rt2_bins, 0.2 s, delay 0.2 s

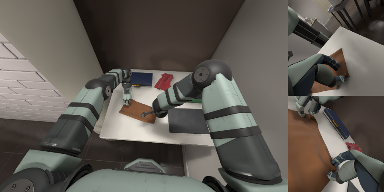R 480 -35 18, 0 0 -100, 100 5 0, 23, tips 13 21 104, 20 57 105, 5 57 105, -8 34 56. L 534 158 23, 6 0 -100, 99 12 6, 25, tips 13 -21 104, 20 -58 106, 5 -58 106, -8 -33 56. Base. Head 5 54. Camera 129 6 670, 58 5 -82, 8 -100 0

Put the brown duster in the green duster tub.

0 131 128 129 128 128 128 142 128 126 128 128 130 128 128 130 128 128 128 128 132 129 128 128 123 130 178 128 128 128 128 128 128 128 128 128 128 128 128 128 128 128 128 128
